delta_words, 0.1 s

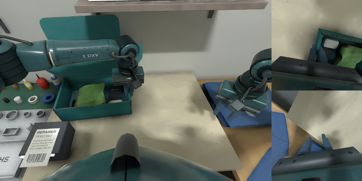R 304 393 244, 0 100 0, -84 0 55, 34. L -28 419 362, -1 100 0, -99 -1 -13, 9. Base. Head -3 48. Camera 497, 0 74 67, 100 0 0

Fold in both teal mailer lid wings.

R right 0 L right 20 up 1 near 7 cw 1 close 9
